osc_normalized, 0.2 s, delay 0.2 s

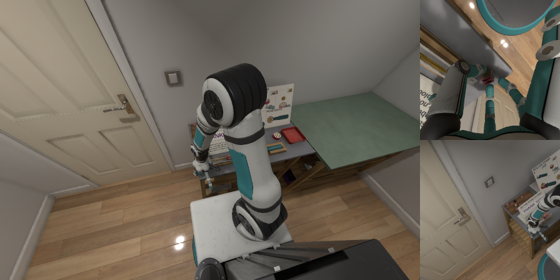R 378 125 25, -1 -3 -100, 14 99 -3, 34, tips 0 -25 146, 112 -37 129, 15 21 147, -15 20 146, -112 -37 130. Base. Camera 14 171 818, 59 -14 -80, -23 -97 0

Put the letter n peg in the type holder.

[0.013, -0.006, -0.005, 0.012, -0.002, -0.360, 0.57, 0.000, 0.000, 0.000, 0.000, 0.000, 0.000, 0.000, 0.000, 0.000, 0.000, 0.000, 0.000, 0.000, 0.000, 0.000, 0.000, 0.000, 0.000]
